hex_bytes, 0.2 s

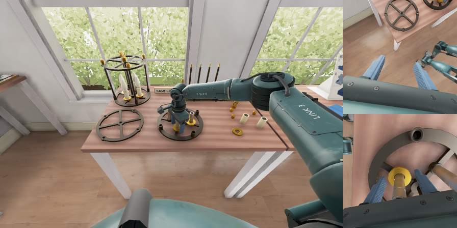R 32 484 458, 0 100 1, -51 -1 86, 68. L -511 161 241, 30 90 31, 72 0 -69, 68. Base. Camera 515, 0 66 75, 100 0 0

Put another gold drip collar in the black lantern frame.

7F47FC7D880080080062080080080080080080061F800800800
